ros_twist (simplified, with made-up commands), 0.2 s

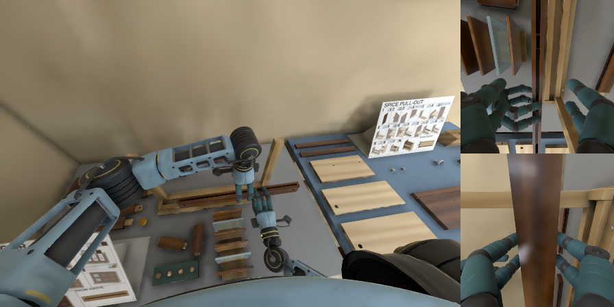R 379 -168 889, 100 -1 0, 0 0 -100, 42, tips 18 -28 131, 19 30 131, -19 30 131, -19 -28 131. L 384 -93 968, 1 -1 -100, 100 -1 1, 84, tips 19 49 131, 19 -51 131, -19 -51 131, -19 51 131. Base. Camera 129 -13 1467, 63 -10 -77, -16 -99 0

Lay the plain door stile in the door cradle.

right_twist: {linear: {x: 0.000, y: 0.000, z: 0.000}, angular: {x: 0.00, y: 0.00, z: 0.00}}
right_gripper: {position: 0.027}
right_thumb: {thumb_x: 0.000, thumb_y: 0.000, thumb_z: 0.000}
right_index: {index_x: 0.000, index_y: 0.000, index_z: 0.000}
right_middle: {middle_x: 0.000, middle_y: 0.000, middle_z: 0.000}
right_ring: {ring_x: 0.000, ring_y: 0.000, ring_z: 0.000}
left_twist: {linear: {x: -0.001, y: 0.001, z: -0.014}, angular: {x: 0.00, y: 0.00, z: 0.00}}
left_gripper: {position: 0.065}
left_thumb: {thumb_x: 0.000, thumb_y: -0.030, thumb_z: 0.000}
left_index: {index_x: 0.000, index_y: 0.028, index_z: 0.000}
left_middle: {middle_x: 0.000, middle_y: 0.028, middle_z: 0.000}
left_ring: {ring_x: 0.000, ring_y: -0.028, ring_z: 0.000}
cmd_vel: {linear: {x: 0.000, y: 0.000}, angular: {z: 0.00}}
